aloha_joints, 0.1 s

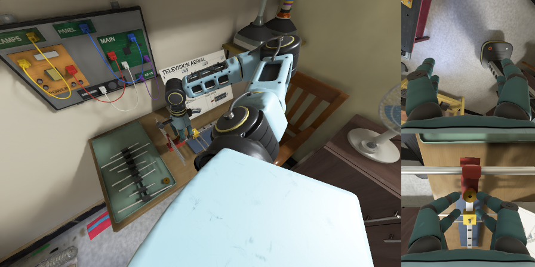R joints 52 103 -70 132 85 -71 61, 310 -383 922, 0 1 -100, 86 -51 0, 27, tips 19 -22 131, 19 22 131, -19 22 131, -19 -22 131. L joints -67 77 94 122 100 -115 111, 304 440 1112, 0 0 -100, 0 -100 0, 112, tips 19 66 131, 19 -66 131, -19 -66 131, -19 66 131. Torso joints 723. Base. Head -66 52. Camera 82 -68 1416, 25 -56 -79, -91 -41 0
[-1.174, 1.342, 1.643, 2.122, 1.746, -2.007, 1.929, 1.00, 0.019, 0.066, 0.131, 0.019, -0.066, 0.131, -0.019, -0.066, 0.131, -0.019, 0.066, 0.131, 0.900, 1.799, -1.217, 2.298, 1.479, -1.245, 1.071, 0.24, 0.019, -0.022, 0.131, 0.019, 0.022, 0.131, -0.019, 0.022, 0.131, -0.019, -0.022, 0.131, 0.723, 0.000, 0.000, 0.000, -1.153, 0.907]

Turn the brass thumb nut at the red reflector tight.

[-1.174, 1.342, 1.643, 2.122, 1.746, -2.007, 1.928, 1.00, 0.019, 0.066, 0.131, 0.019, -0.066, 0.131, -0.019, -0.066, 0.131, -0.019, 0.066, 0.131, 0.898, 1.795, -1.217, 2.313, 1.471, -1.247, 1.091, 0.24, 0.019, -0.022, 0.131, 0.019, 0.022, 0.131, -0.019, 0.022, 0.131, -0.019, -0.023, 0.131, 0.723, 0.000, 0.000, 0.000, -1.153, 0.907]
